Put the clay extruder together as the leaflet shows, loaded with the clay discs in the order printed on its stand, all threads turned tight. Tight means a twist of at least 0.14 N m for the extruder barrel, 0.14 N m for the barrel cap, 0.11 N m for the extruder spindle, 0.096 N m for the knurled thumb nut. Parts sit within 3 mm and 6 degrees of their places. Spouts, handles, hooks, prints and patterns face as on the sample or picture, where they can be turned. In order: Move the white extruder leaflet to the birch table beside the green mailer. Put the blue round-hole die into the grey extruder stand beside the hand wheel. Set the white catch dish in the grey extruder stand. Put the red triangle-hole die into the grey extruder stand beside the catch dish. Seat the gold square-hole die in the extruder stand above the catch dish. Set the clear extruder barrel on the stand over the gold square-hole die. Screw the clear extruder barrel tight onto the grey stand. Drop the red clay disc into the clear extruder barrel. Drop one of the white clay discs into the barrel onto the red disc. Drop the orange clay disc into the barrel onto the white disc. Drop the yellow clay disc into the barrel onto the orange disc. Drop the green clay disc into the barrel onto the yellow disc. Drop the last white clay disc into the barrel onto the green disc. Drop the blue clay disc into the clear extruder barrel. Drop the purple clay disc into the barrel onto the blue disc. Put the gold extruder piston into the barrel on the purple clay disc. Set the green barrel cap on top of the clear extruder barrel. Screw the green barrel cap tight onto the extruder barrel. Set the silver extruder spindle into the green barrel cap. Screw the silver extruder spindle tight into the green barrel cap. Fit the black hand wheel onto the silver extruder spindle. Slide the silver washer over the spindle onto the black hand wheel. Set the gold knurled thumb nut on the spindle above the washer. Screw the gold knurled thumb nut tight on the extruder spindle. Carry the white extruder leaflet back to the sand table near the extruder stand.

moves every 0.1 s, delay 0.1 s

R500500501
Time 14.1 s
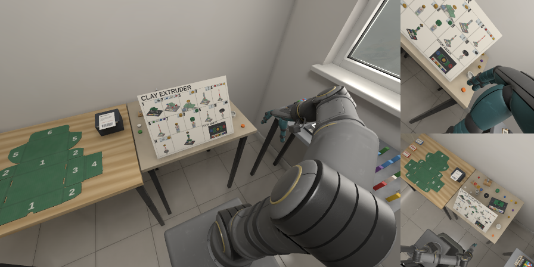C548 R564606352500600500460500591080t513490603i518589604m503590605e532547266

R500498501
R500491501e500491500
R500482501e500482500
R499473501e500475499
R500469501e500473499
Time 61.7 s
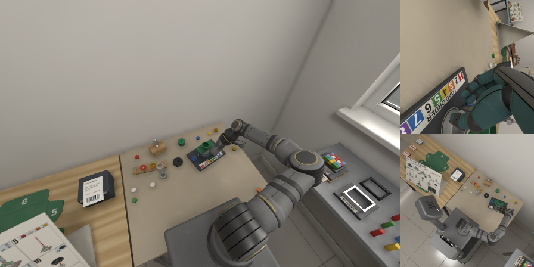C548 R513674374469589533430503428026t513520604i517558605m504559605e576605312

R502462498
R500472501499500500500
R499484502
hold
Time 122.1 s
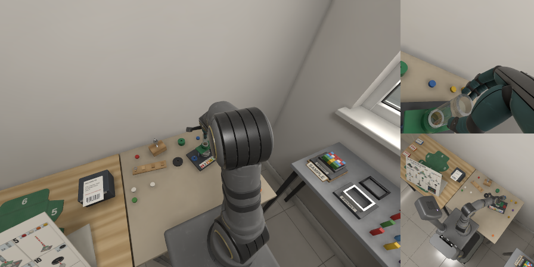C548 R505644383498600503505497600038t513514604i517565606m503565605e514550294

R501499501500479500500
R500499501500479500500e530502505
R500499501500475501500e533504507
R499499501500469501500
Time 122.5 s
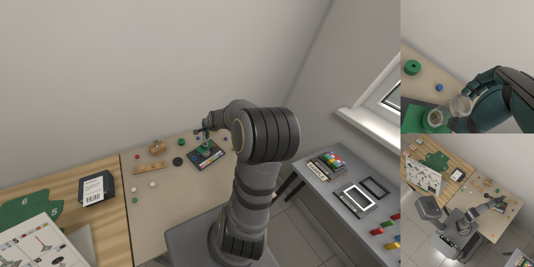C548 R506644383498600502480498598038t513514604i517565606m503565605e524550296

R499498502500464501500
R500497502501460501500
R500498501501451501500
R500498501501441501500
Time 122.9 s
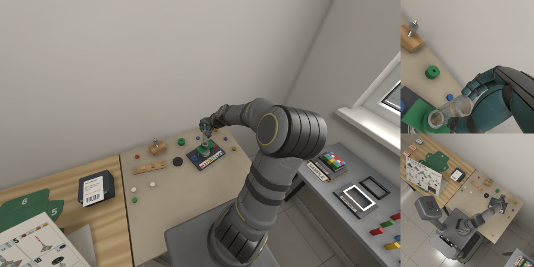C548 R505644383497600500442498581038t513514604i517565606m503565605e538553300

R501499501501434501500
R502500501500431501500
R502501500500431500500
R502502500500431500500
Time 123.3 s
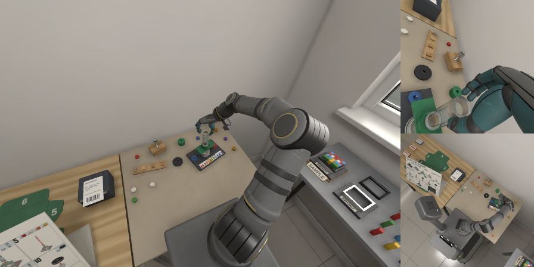C548 R505643384496600499402497518038t513514604i517565606m503565605e551565311

R501501499500431499500
R501501499499433499500
R500500499499442499500
R500500500499455499500
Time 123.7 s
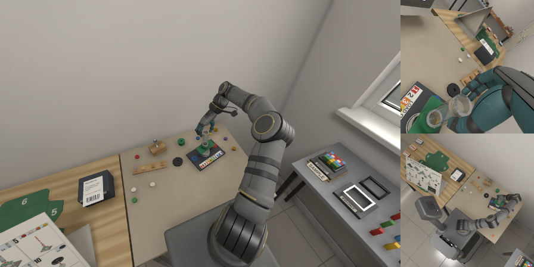C548 R506644383499600497418497442038t513514604i517565606m503565605e547581327

R500499500499472499500
hold
hold
R499500499500499500500
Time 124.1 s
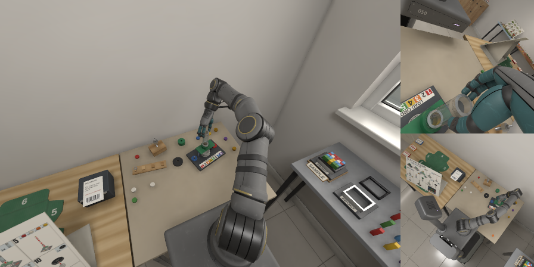C548 R506644383500600496441497419038t513514604i517565606m503565605e539588334

hold
hold
R500499500
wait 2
R501499501
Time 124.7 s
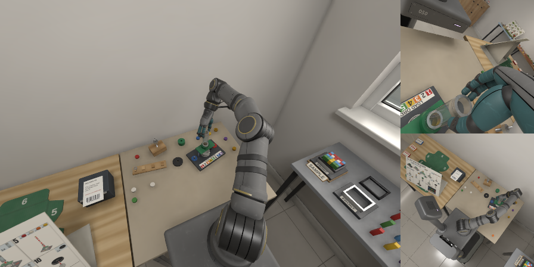C548 R506644383500600496441497419038t513514604i517565606m503565605e539588334

hold
R501499500
hold
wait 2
Rt500503500i500496500m500497500
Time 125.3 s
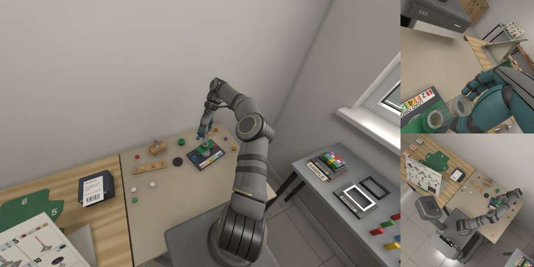C548 R506643383500600496441497419038t513514604i517565606m503565605e539588334

R500500500500501500500t500505500i500494500m500495500
Ri500494500m500495500
Rt500504500i500494500m500495500
R500499500500501500500t500504500i500493500m500495500
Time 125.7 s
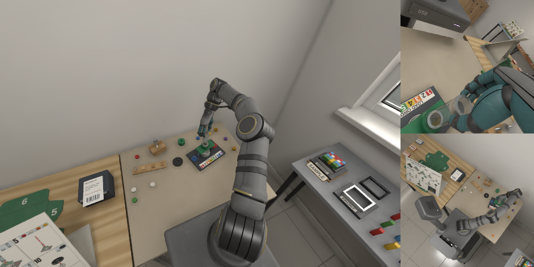C548 R506644383500600496441497419029t513518604i517560606m503560605e539588334

R500499501500503500500t500499500i500499499m500495500
R501500501500512500500t500504499i500495498m500499499
R501500501500523500500t501512497i500491497m500498498
R501499500501540500500t501519495i500487496m500495497
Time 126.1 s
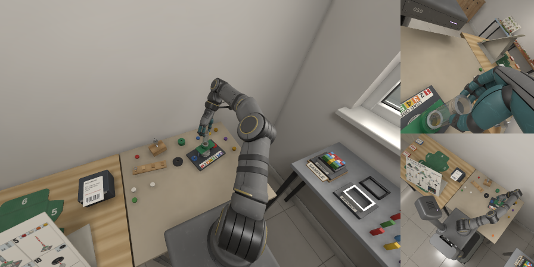C548 R506644383500600496435497424027t513518604i518558605m503558605e540587333

R500499500501555500500t502518495i499486496m500493498
R500499500500565500500
R500499500500569501500
R500499501500571501500
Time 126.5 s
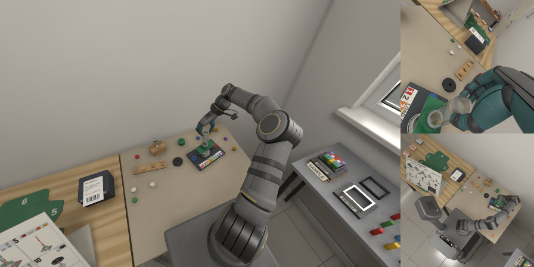C548 R506644383498600497403498476025t513520604i518557605m503557605e549577324

R500499501500571501500m501495498
R500499501499570500500
R501500501500568500500
R502500501500559500500
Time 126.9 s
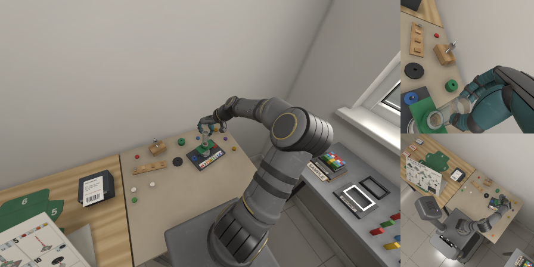C548 R505644383496600499417498555025t513519604i518556605m504557605e549561308

R502500500501550500500
R502500501500542500500t502516496i499490497
R502500501500537499500t502518495i499487496
R501500501500530500500m500494498
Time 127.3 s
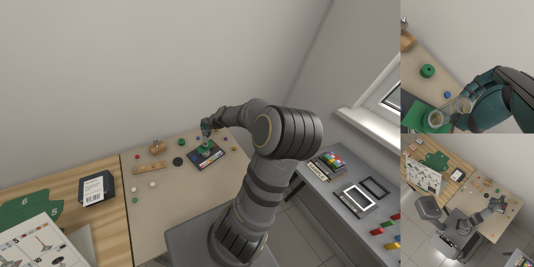C548 R506644383496600501462498592025t513520604i518557605m504558605e535552299

R501500500501525500500
R501500500500522500500e470498493
R501500500500521500500
R501500501500521499500e473501495
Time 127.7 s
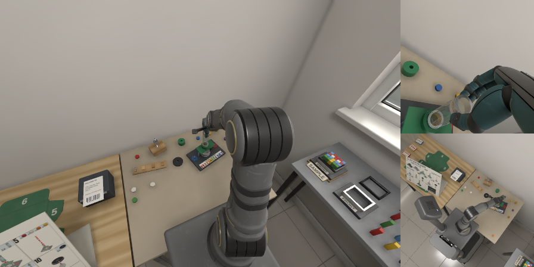C548 R506644383497600502491497600025t513520604i517557605m504557605e522550295

R501500501500522499500
R502500501500528499500
R502500501500536499500
R502499501500544498500e462509501
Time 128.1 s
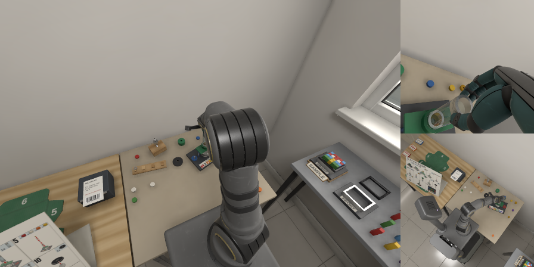C548 R505644383496600503520498598025t513520604i517557605m504558605e513550294

R502499501500553498500
R502499501500561498500
R502499501500567498500t502516496i500488497m500495499
R502500500500569499500t502518495
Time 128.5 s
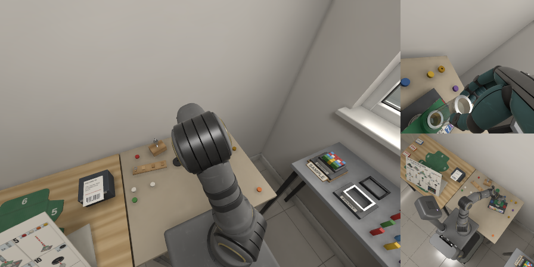C548 R506644384500600504573498568025t513519604i517556605m504557605e500554296

R501500500500570499500t502519495
R501500500500569500500
R500501500499560500500
R500500499499548500500
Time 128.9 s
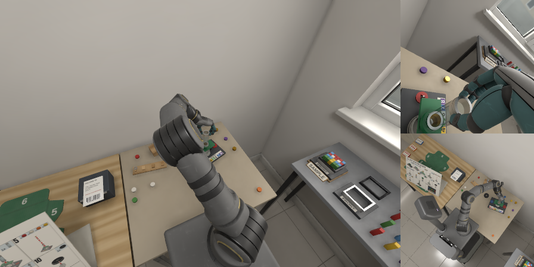C548 R506644384503600503600497493025t512519604i518556605m503557605e488567307

R500500499499531500500
Rt503517495m500495498
Rt503513497i499492498m500497499
hold
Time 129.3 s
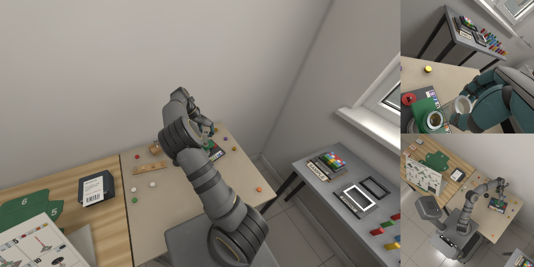C548 R506644383504600501591497459025t513519604i518556605m503557605e487576316

hold
Rt501508498i499495498m500498499
Rt500501500i500499500m500499500
R501500500500499500500t500499500i500501500m500501500
R501500500500497500500t500499500m500502500
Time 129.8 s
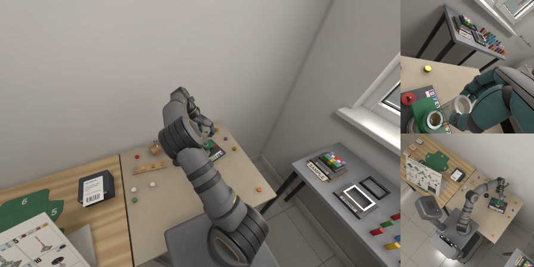C548 R506644383504600501591497459026t514519604i518557605m503558605e487576316

R500500500500489500500t500498500i500502500m500502500
R500500500500477500500t500498500i500502500m500503500
R501499500500460500500t500495500i500507500m500506500
R501499500500445500500t499497500
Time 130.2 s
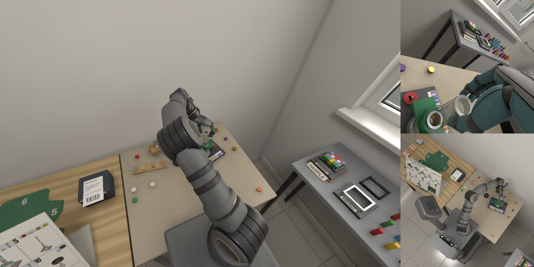C548 R506644383504600502595497470031t513516604i518560606m503560605e487574314

R501499500500435500500i500504500
R500500499500431500500
R500500500500430500500
R499501499500431500500
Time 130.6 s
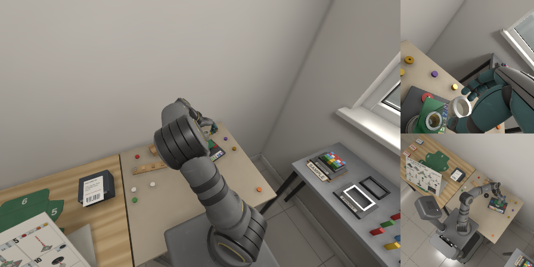C548 R507644384502600504593497538039t513513604i518565606m503565605e491561301

R499501499500437501500
R499501499499443501500
R499500500500451501500
R500499501501461500500
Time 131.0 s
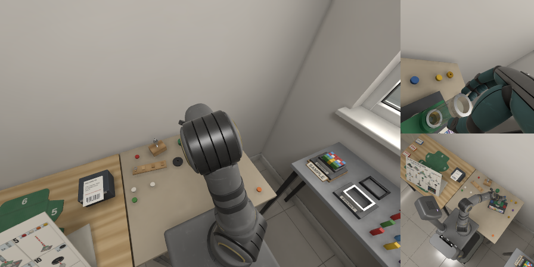C548 R506644383499600503541498591039t513513604i518565606m503565605e505552294

R501498502501471500500
R501499502500476500500
R501499501500478501500
R501499501500478501500
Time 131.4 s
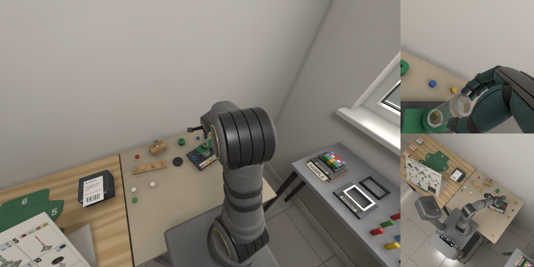C548 R506644383498600502502498600039t513513604i518565606m503565605e517550295

R500498501501478500500e530502505
R500499501500474500500
R499499501500468500500e539508510
R500498502500463501500
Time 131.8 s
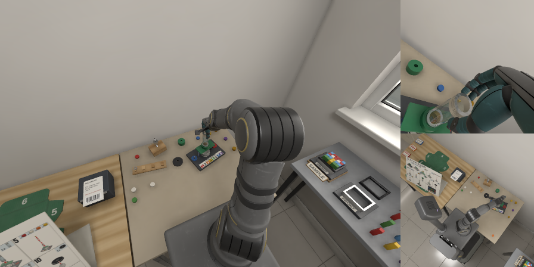C548 R506644383498600502476498597039t513513604i518565606m503565605e527550297

R500497502501458502500
R500498502501448502500
R500498502501439501500
R501499502501433501500
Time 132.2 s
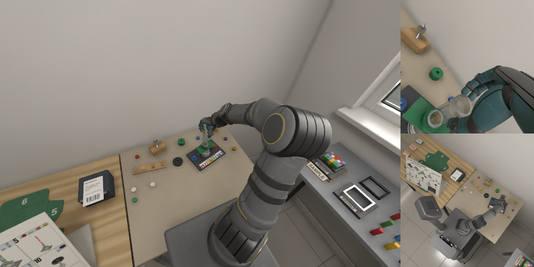C548 R506644383496600500434498575039t513513604i518565606m503565605e543556302

R501500501500431500500
R501502500500431500500
R501502500500431500500
R501502500500431500500
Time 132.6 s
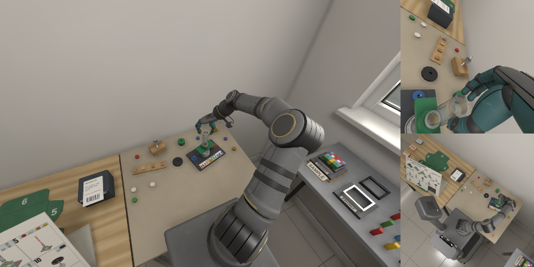C548 R505643384497600498400497504039t513513604i518565606m503565605e552570316

R501501499500434499500
R500500499499444499500
R499499499499458499500
R499499499499476499500
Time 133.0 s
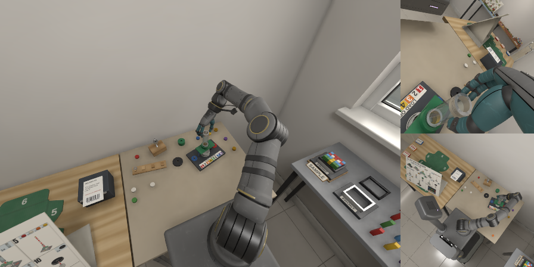C548 R506644384499600497425497434039t513513604i518565606m503565605e544585331

R499499499500489499500
hold
hold
hold
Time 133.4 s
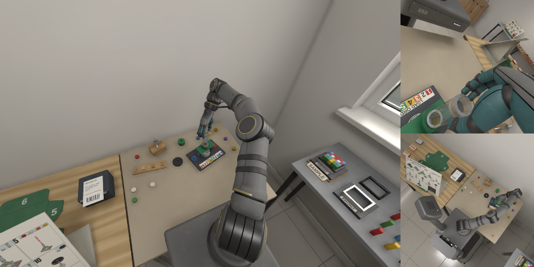C548 R506644383500600496441497419039t513513604i518565606m503565605e539588334

Rt500505500i499495500m500496500
R500500500500501500500t500506500i499494500m500495500
Ri500494500m500495500
Rt500504500i500494500m500495500
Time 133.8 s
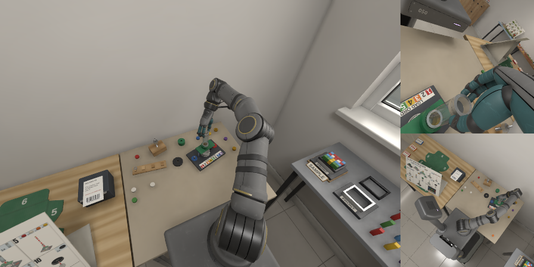C548 R506644383500600496441497419031t513517604i517561606m503561605e539588334

R500499500500501500500t500504500i500498500m500495500
R500499501500502500500t500499500m500495500
Rt500501500i500496499m500499500
R501500500500503500500t501509498i500491498m500498499
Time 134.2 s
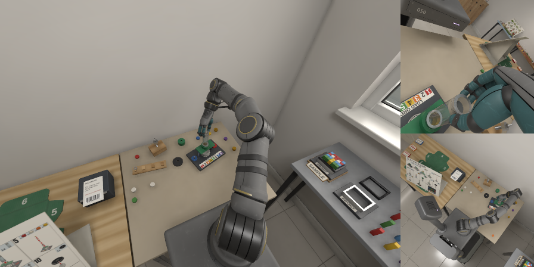C548 R506644383500600496440497420028t513518605i518559606m503557606e539588334

R501500500500510500500t501517496i499486497m500496498
R501500501500521500500t502521494i499484495m500493497
R500500501500539500500
R500499501500554500500i499484495m501493498
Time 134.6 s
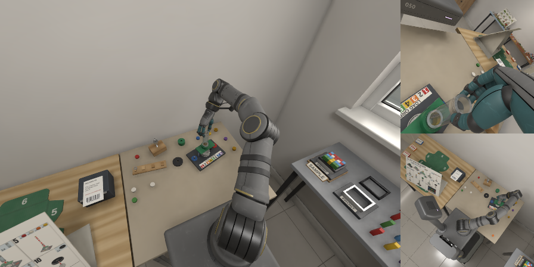C548 R506644383500600496428497430024t512520604i518558606m503557605e542586332

R500499501500564500500t502520494
R501499501500568501500
R501499501500569501500
R501499500500569501500
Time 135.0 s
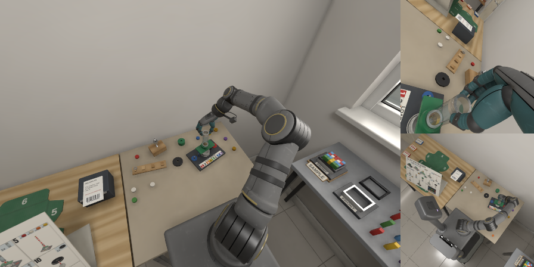C548 R505644384498600497400497495024t513520604i518557606m504556605e551574320

R501500500500569500500
R501500500500567500500
R501500500500561500500
R501501500500555499500
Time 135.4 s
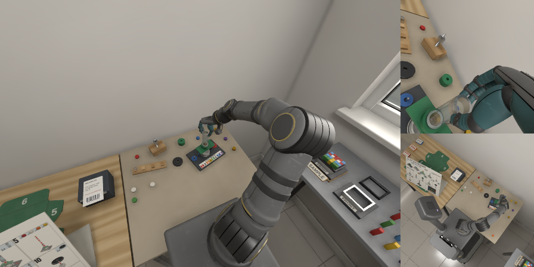C548 R506644383496600500427497568024t512520604i518557606m504556605e547559305

R502501500500548499500
R501500500501538500500
R501500500501529500500
R501500501500524500500
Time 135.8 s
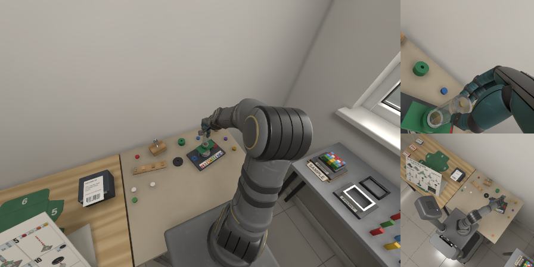C548 R506644383497600502473497596024t512520604i518557606m504556605e530551298

R501500501500521500500e470498494
R501500500500521500500
R501500500500521500500e473501495
R501500500500526499500
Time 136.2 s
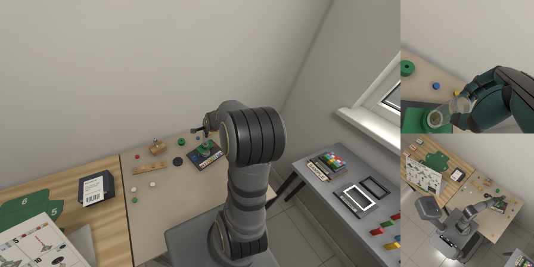C548 R506644383497600503498497600024t512520604i518557606m504556605e519550295

R501500500500533499500e467505497
R501500501500539499500
R501500501500546499500t504520494
R501500501500555498500
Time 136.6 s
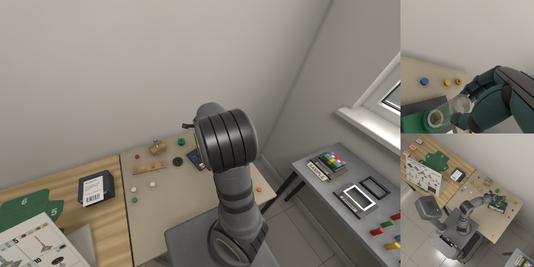C548 R506644383497600503535498594024t512521604i518558606m504557605e509551294

R501500501500562498500
R501500501501566499500
R500500500501568499500
R500500500500569500500
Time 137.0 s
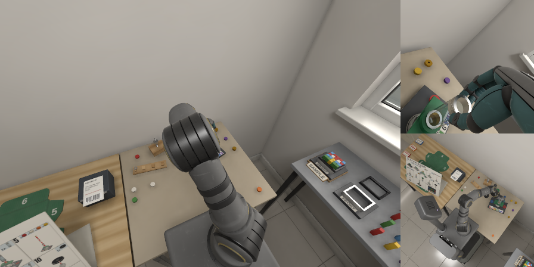C548 R506644384501600504588497547024t514519605i518557606m504555605e495557298

R500501500499563500500
R500501500499553501500
R500501499499538500500
R500500499500524500500t509521494m500493497
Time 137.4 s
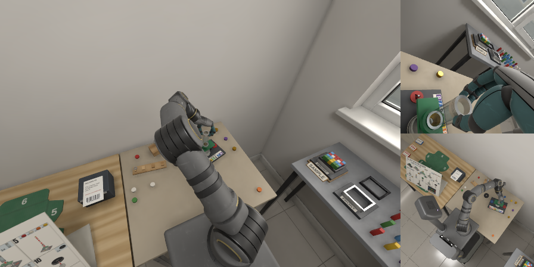C548 R506644383504600502598497479024t508520604i518556606m504557605e487570310

R500500499500513500500
R500500499500508501500t512521494
R500500499500506501500
R500500500500505501500
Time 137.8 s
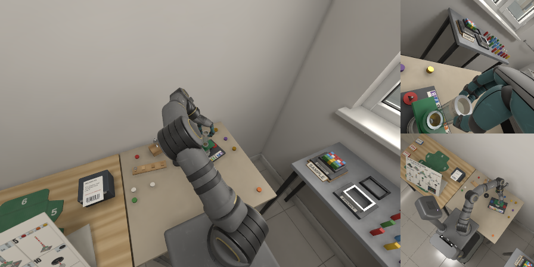C548 R506644383504600502593497463024t507520604i519556605m504557605e487575315

R500500500500504500500t513522494
R500500500499503500500
Rt514522493m499492497
hold
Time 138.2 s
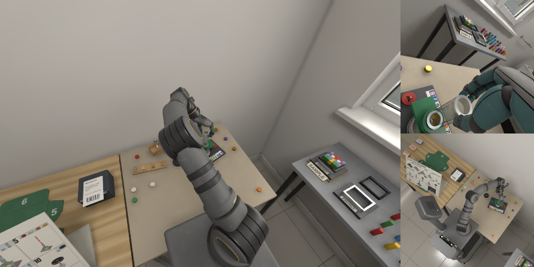C548 R506644383504600501591497460024t507520604i519556606m504557605e487576316

Rt515522493
hold
Rt511518495i498488496m501494498
Rt505507499i499495499m500498499
Rt500499500i500501500m500501500
R501500500500500500500t500499500m500501500
R500499500t501498500i500501500m500502500
R498492500t501498500i500502500m500502500
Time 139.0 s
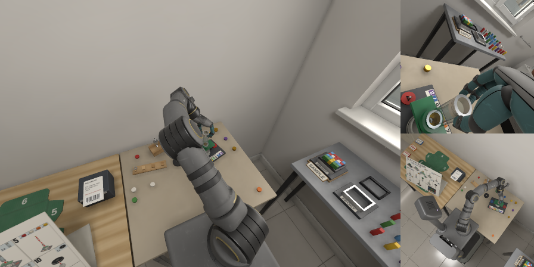C548 R506644383504600501591497459026t507519604i519558606m503558605e488576316

R493485500500498500500t501495500i500506500m500505500
R480482499500494500500t503495500i499508499m500506500
R465484498500488500500t504496500i498506499m501505500
R456491497500482500500t503499500i499502499
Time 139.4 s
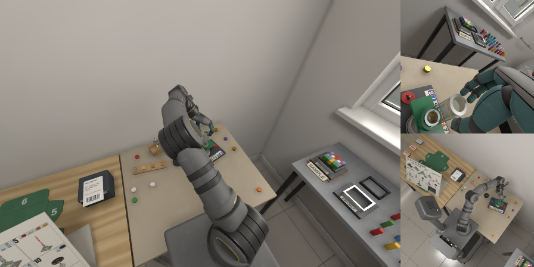C548 R503640383504600501592497462036t509515604i519564606m503562605e487575315

R453497497500478500500t502500500i500499500
R454502497500476501500
R455505497500476501500
R455507497500475501500
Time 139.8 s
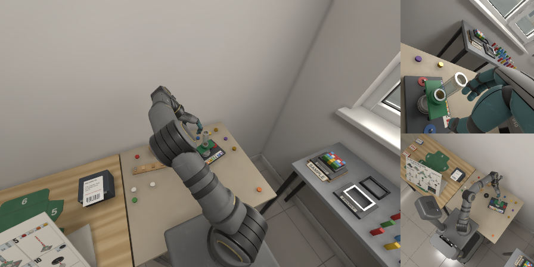C548 R488638382504600502599497484039t512513604i518565605m504565605e483574310

R455509497500475500500
R456510498500475500500
R456511498500475500500
R457512498500475500500
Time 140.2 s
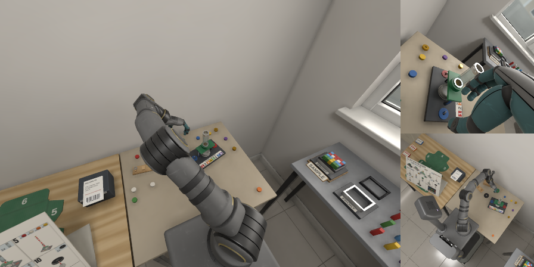C548 R473641381503600503599497514039t512513604i518565605m504565605e479575306

R457513497500475500500
R457514497500475501500
R457515497500475501500
R458516498500475501500
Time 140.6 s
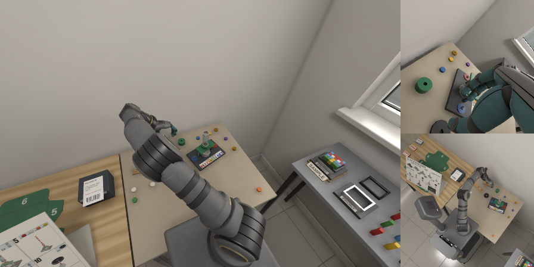C548 R458646380502600503591497542039t512513604i518565605m504565605e475577303

R458516498500475500500
R459517498500475500500
R459518498500475501500
R459519497500475501500
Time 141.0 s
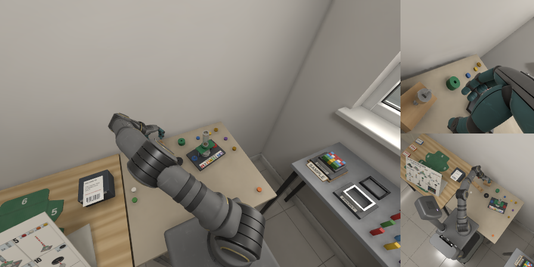C548 R443651380501600503575497567039t512513604i518565605m504565605e472580301

R460520498501475501500
R461521498501475501500
R462523498500475501500
R462527498500476500500
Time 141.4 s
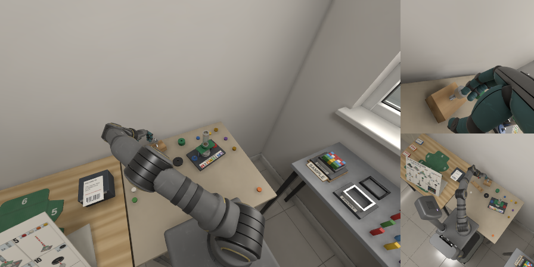C548 R429658379500600504552497585039t512513604i518565605m504565605e469585300

R462532498500479500500
R470532499500485501500
R480529499500491501500
R491519500
